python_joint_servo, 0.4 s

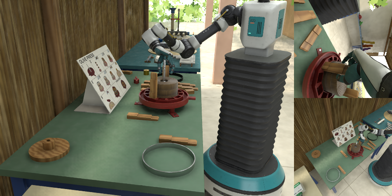R joints 36 39 91 91 -105 -109, 517 -304 161, 49 30 -82, -50 86 1, 28, tips 15 17 125, 15 76 126, 7 44 65, -10 42 58, -22 41 52. Torso joints 303. Base. Camera 1676 534 560, -72 -60 -36, -64 77 0
arm.servo_j([0.621, 0.678, 1.592, 1.581, -1.841, -1.900])
arm.gripper.move(0.028)
arm.move_thumb(0.015, 0.017, 0.125)
arm.move_index(0.015, 0.076, 0.126)
arm.move_middle(0.007, 0.044, 0.065)
arm.move_ring(-0.010, 0.042, 0.058)
arm.move_little(-0.022, 0.041, 0.052)
torso.move(0.303)
base.move(0.000, 0.000, 0.000)

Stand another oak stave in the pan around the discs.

arm.servo_j([0.632, 0.696, 1.614, 1.607, -1.847, -1.870])
arm.move_middle(0.006, 0.044, 0.074)
arm.move_ring(-0.010, 0.042, 0.063)
arm.move_little(-0.022, 0.040, 0.058)
